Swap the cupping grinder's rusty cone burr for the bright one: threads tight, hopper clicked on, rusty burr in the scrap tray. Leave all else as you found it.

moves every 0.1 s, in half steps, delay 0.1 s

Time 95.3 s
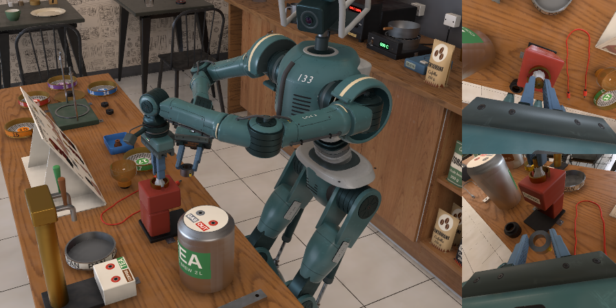C529 R469703590482558420402500522042e478672709 L454690555500600500455500589017e523642526

L500500500498616501500
L502500499499616502500
L502500499501618502500
L501500498500618500500
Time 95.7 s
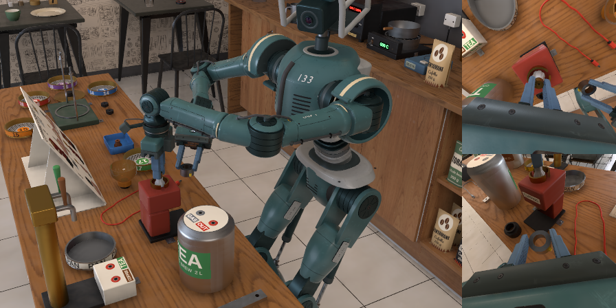C529 R469703590482558420402500522042e478672709 L454690555500600500536500593017e523641526

L501500498498618501500
L499500498498618501500
L499500498498618501500
L499500498498616501500
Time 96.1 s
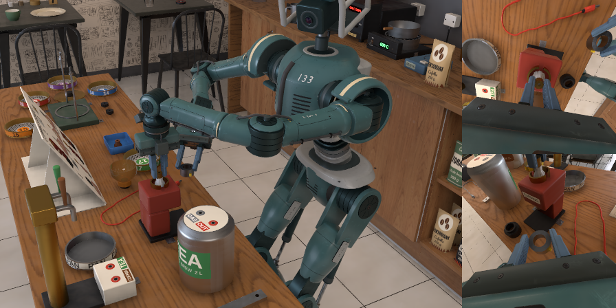C529 R469703590482558420402500522042e478672709 L454690555500600500594500535017e523641526

L499500498498616501500
L499500498498618501500
L499500498498618501500
L499500498499618502500
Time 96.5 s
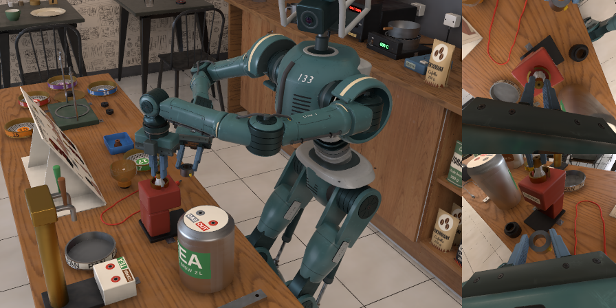C529 R469703590482558420402500522042e478672709 L454690555500600500593500464017e523641526

L499500498499618502500
L499500498499618502500
L499500498498618501500
L499500498500610500500
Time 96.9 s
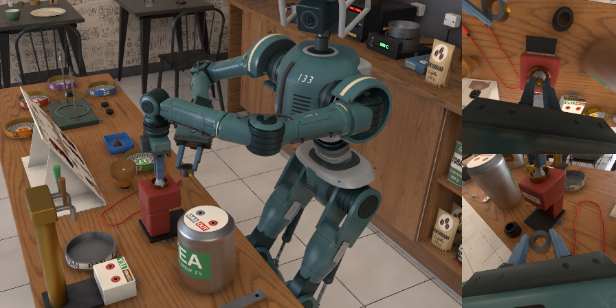C529 R469703590482558420402500522042e478672709 L455690555500600500525500403017e523640526

L499500498500570500500
L499500498500528500500
hold
hold
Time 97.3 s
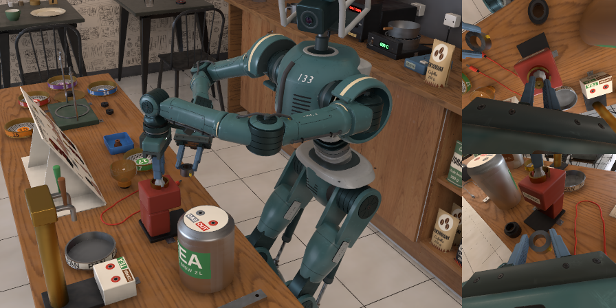C529 R469703590482558420402500522042e478672709 L455690555500600500483500401017e523640526

L500500500500452500510
L500500500500406500509
L500500500500384500500
L500500500500384500500
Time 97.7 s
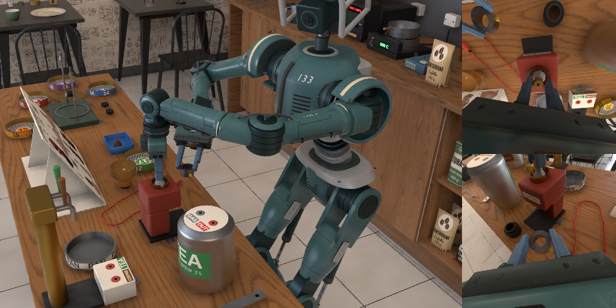C529 R469703590482558420402500522042e478672709 L454690555500600500525500403026e523640526

L500500500500384500500
L500500500502384499500
L501500502502384499500e500508500
L500500500502384499500
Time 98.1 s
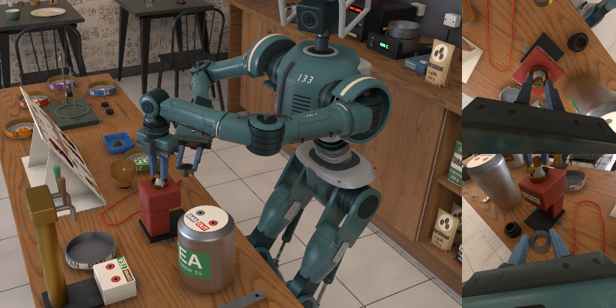C529 R469703590482558420402500522042e478672709 L454690555500600500588500453026e523640526

L500500500500384500500
L500500500500382500500
L501500502500384500500
L501500502502384499500
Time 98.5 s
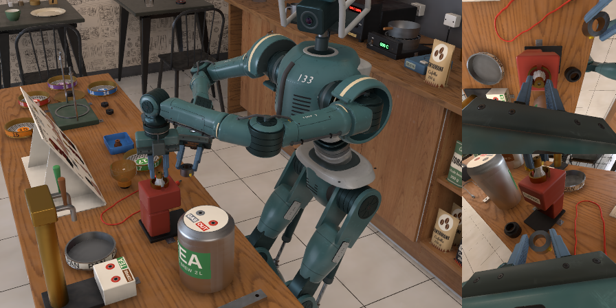C529 R469703590482558420402500522042e478672709 L454690555500600500597500523026e523641526

L500500500502384499500
L499500498502382499500
L500500500500382500500
L500500500499384498500
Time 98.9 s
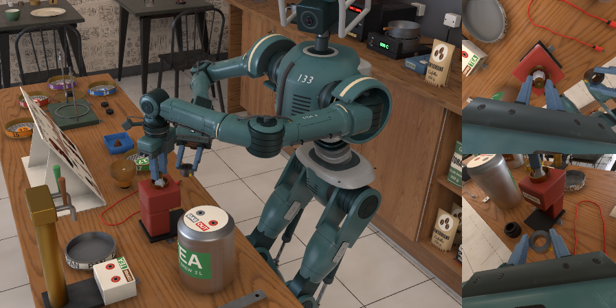C529 R469703590482558420402500522042e478672709 L454690555500600500548500587026e523642526

L500500500499384498500
L500500500500384500500
L500500500500384500500
L500500500502384499500
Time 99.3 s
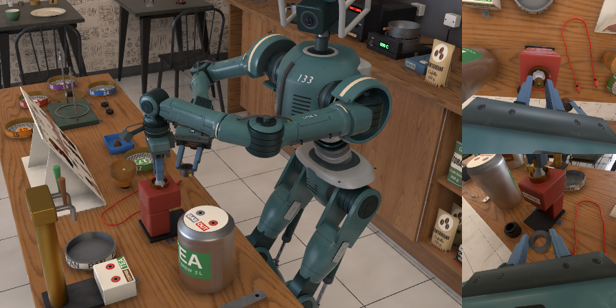C529 R469703590482558420402500522042e478672709 L454690555500600500459500591026e523642526

L500500500502384499500
L500500500500384500500
L500500500500382500500e498508501
L500500500500382500500
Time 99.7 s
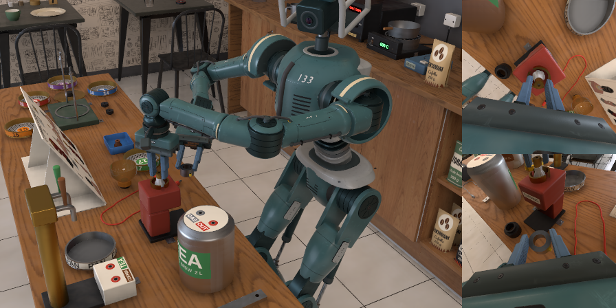C529 R469703590482558420402500522042e478672709 L454690555500600500405500531026e523642526

L500500500500384500500
L500498500500392500500
L501500502502430499500
L500500500502472499500
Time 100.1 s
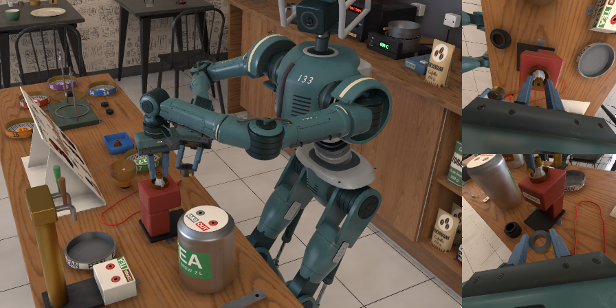C529 R469703590482558420402500522042e478672709 L454690555500600500411500455026e523643526

hold
L502500499500500500474
hold
L500500500
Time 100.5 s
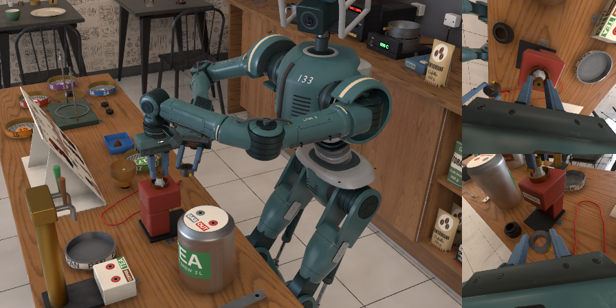C529 R469703590482558420402500522042e478672709 L454690555500600500413500450020e523643526

hold
L500500500500508500500
L500500500498546501500
L500500500498588501500
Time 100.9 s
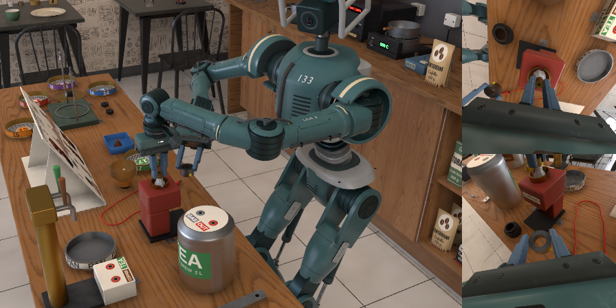C529 R469703590482558420402500522042e478672709 L454690555500600500412500452016e523643526

L500500500498610501500
L500500500498614501500
L500500500498614501500
L500500500500616500500
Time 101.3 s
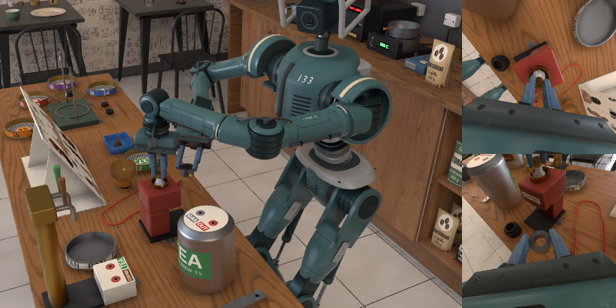C529 R469703590482558420402500522042e478672709 L454690555500600500404500529016e523643526

L500500500500616500500
L500500500501616502500
L500500500501616502500
L500500500501616502500
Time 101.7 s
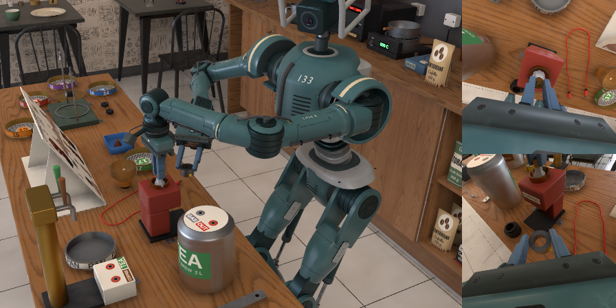C529 R469703590482558420402500522042e478672709 L454690555500600500456500590016e523642526

L500500500498616501500
L500500500498616501500
L500500500500614500500
L501500498500614500500
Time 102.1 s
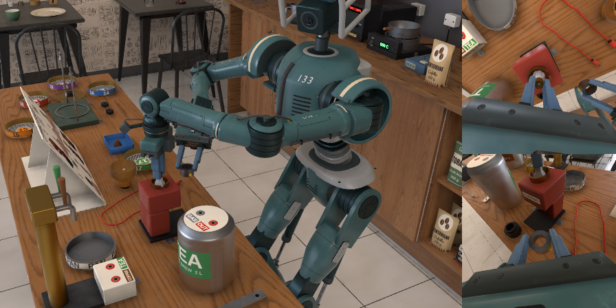C529 R469703590482558420402500522042e478672709 L454690555500600500537500593016e523642526

L501500498500616500500
L499500498500616500500
L499500498501616502500
L499500498501614502500
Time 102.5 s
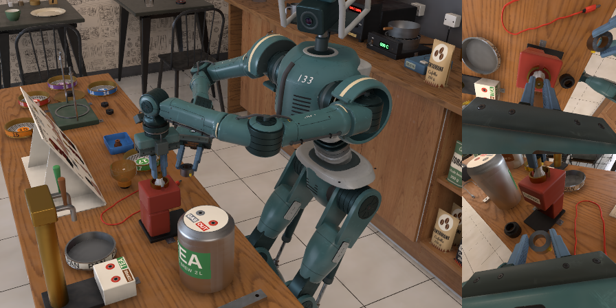C529 R469703590482558420402500522042e478672709 L454690555500600500593500537016e523641526

L499500498498614501500
L499500498498616501500
L500500500498618501500
L501502502500618500500
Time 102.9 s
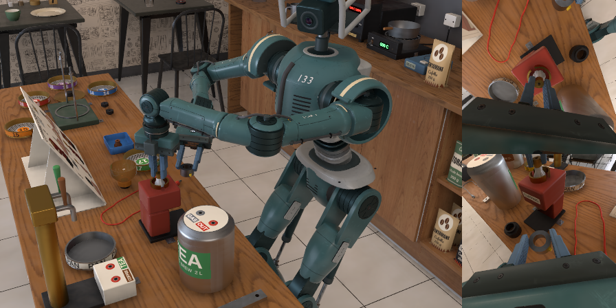C529 R469703590482558420402500522042e478672709 L454690555500600500591500458018e523641526

L501502502500618500500
L500500500500610500500
L499500498500572500500
hold
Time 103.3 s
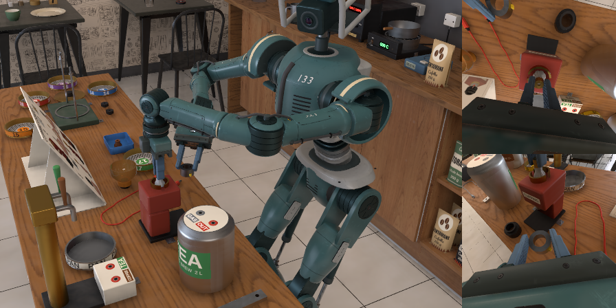C529 R469703590482558420402500522042e478672709 L454690555500600500542500409017e523641526

hold
L502500499
hold
L502500499500506500500
L502500499500526500500
L502500499500544500500
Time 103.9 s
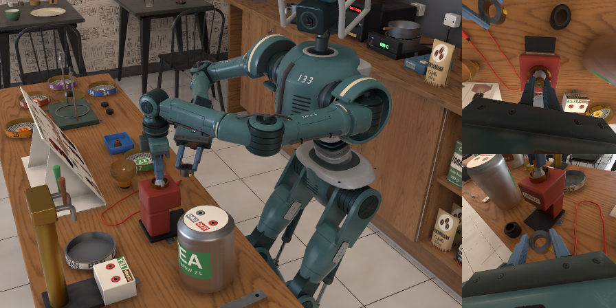C529 R469703590482558420402500522042e478672709 L454690555500600500529500404017e523641526

L500500500500536500500
hold
hold
hold
